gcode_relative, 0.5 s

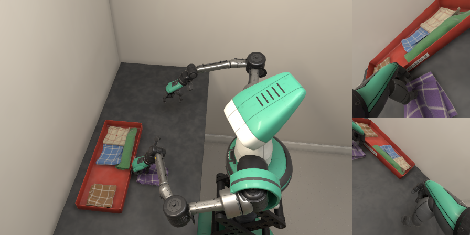R 420 -423 1020, 0 1 -100, 98 17 0, 47, tips 15 4 124, 15 89 125, 6 43 74, -10 40 66, -21 39 59. L 531 -35 877, -8 1 -100, -100 1 8, 15, tips 15 -26 124, 15 -67 125, 6 -44 74, -10 -40 66, -21 -39 60. Base. Camera 254 805 2229, 8 -67 -74, -99 -12 0

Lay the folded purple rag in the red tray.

T1 G91 G1 X0.8 Y25.4 Z-6.8 A0.0 B0.0 C0.0 S39.3
T1 M100 (thumb) 0.1 5.5 0.0
T1 M100 (index) 0.0 -6.5 0.0
T1 M100 (middle) -1.0 0.4 0.8
T1 M100 (ring) -1.0 0.0 0.5
T2 G91 G1 X-2.9 Y1.1 Z19.9 A-0.8 B-2.8 C0.0 S21.6
T2 M100 (thumb) 0.1 4.7 -0.1
T2 M100 (index) 0.2 -4.8 0.0
